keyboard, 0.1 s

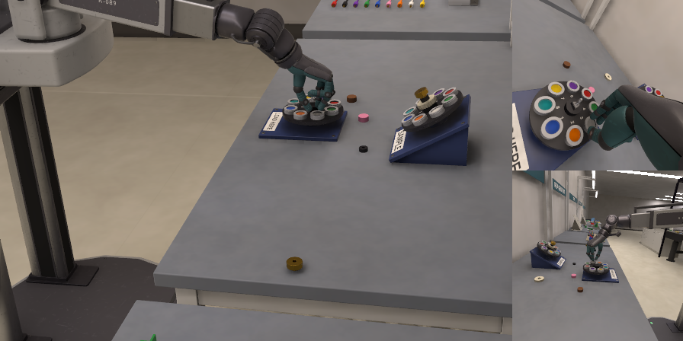R 83 754 1805, 0 100 0, 95 0 31, 11, tips 15 35 122, 23 60 122, 6 60 123, -9 32 78, -18 32 71. Base. Camera 831, -3 45 89, 100 7 0

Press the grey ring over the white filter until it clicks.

> f4
